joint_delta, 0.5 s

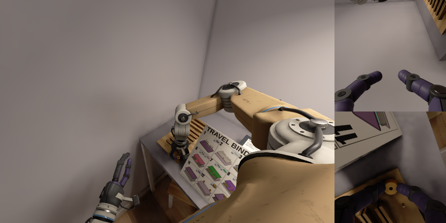R joints 71 50 -105 96 -62 -16 73, 332 -356 24, 0 0 -100, 48 88 0, 14, tips 0 -15 145, 0 16 146. L joints 31 14 -95 101 42 -17 25, 370 -108 229, 66 -75 0, 0 0 -100, 24, tips 0 20 146, 0 -20 146. Torso joints 699. Base. Head -40 39. Camera 80 -58 670, 59 -50 -63, -65 -76 0

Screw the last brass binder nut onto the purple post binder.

R535582551431537676352486t500511495i500483493 L500499500499500500500501i500500500 B500500500 E501500
